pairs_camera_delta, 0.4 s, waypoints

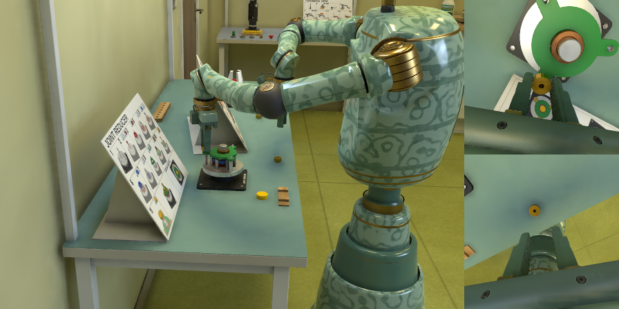R 165 -108 1817, -1 92 38, 33 -36 88, 29. L -81 -27 1675, -1 92 38, 28 37 -89, 25. Base. Camera 1538, 2 -93 -37

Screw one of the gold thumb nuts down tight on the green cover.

R: position x=+1 y=+0 z=+0 | L: position x=+0 y=+0 z=-1 rotation rx=-0.5 ry=+51.1 rz=+21.3 grip=-25 | base forward=+0 left=+0 turn_left=+0.0
